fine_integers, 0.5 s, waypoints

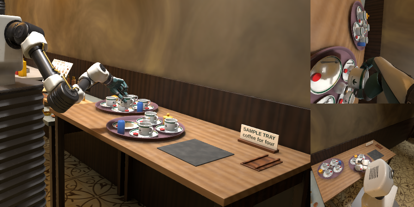R 423 -406 952, 33 -63 -70, 88 47 -1, 58, tips 15 10 124, 24 83 125, 6 83 125, -10 43 56, -22 42 51. Base. Camera -987 -1388 1320, 85 48 -22, 51 -86 5
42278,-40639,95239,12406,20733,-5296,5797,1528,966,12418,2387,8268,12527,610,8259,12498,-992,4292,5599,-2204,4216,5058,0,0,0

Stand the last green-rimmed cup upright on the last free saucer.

42062,-41049,95213,12424,20741,-5203,4310,1620,3072,12211,2244,7279,12463,637,7255,12311,-1008,4272,5592,-2169,4218,5047,-61,-233,-20
